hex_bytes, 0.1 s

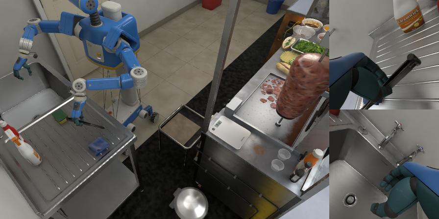R -972 1015 1156, -1 100 0, -68 0 -73, 42, tips 15 18 124, 21 75 125, 4 75 126. L -495 1021 763, 1 100 0, 17 0 98, 7, tips 13 -37 123, 18 -58 124, 4 -59 124. Base. Camera 2026, -1 77 64, 100 1 0

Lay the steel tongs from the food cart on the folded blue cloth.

8008008008008008009078008008008008008008008008007A67948027E57E36E2FFF800800800800800800800800800800800800
